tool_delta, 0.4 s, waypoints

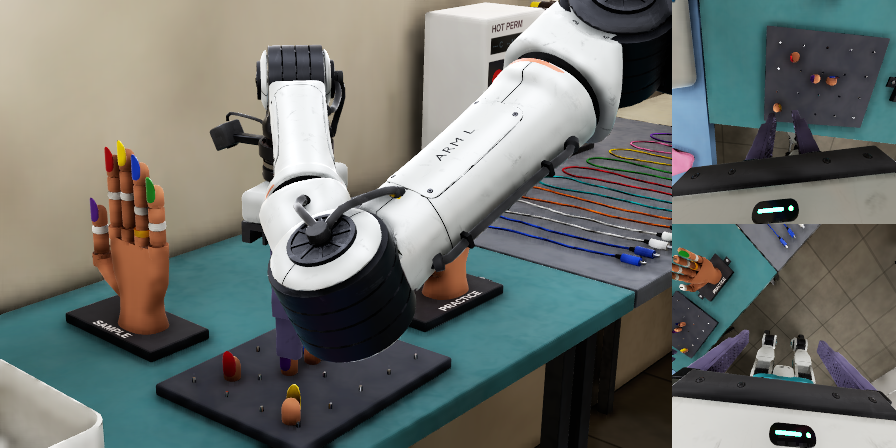R 442 204 1162, 0 100 0, 100 0 -9, 128. L -36 452 973, 0 100 1, 44 -1 90, 30. Camera 553, 0 32 95, 100 0 0

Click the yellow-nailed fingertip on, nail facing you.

R500500500 L502483527501500496500
